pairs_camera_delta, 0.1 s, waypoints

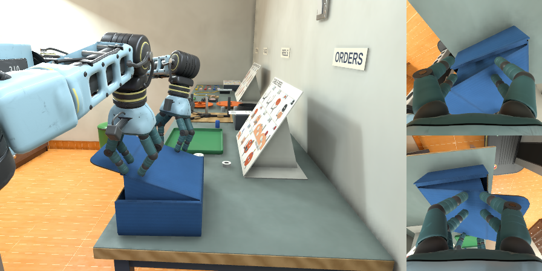R -138 57 586, -4 88 48, -99 -10 10, 18, tips 19 -18 131, 19 17 131, -19 19 131, -19 -19 131. L -97 21 815, -20 97 13, 86 24 -46, 67, tips 19 42 131, 19 -41 131, -19 -41 131, -19 41 131. Base. Camera 379, 1 -96 -29

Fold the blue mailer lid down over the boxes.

R: position x=-29 y=-11 z=+21 rotation rx=-1.8 ry=+24.9 rz=+7.5 grip=-10 thumb thumb_x=+0 thumb_y=+5 thumb_z=+0 index index_x=+0 index_y=-6 index_z=+0 middle middle_x=+0 middle_y=-5 middle_z=+0 ring ring_x=+0 ring_y=+5 ring_z=+0 | L: position x=+34 y=-4 z=-34 rotation rx=+0.6 ry=+15.9 rz=+1.0 grip=+8 thumb thumb_x=+0 thumb_y=+3 thumb_z=+0 index index_x=+0 index_y=-5 index_z=+0 middle middle_x=+0 middle_y=-4 middle_z=+0 ring ring_x=+0 ring_y=+8 ring_z=+0 | base forward=+0 left=+0 turn_left=+0.0
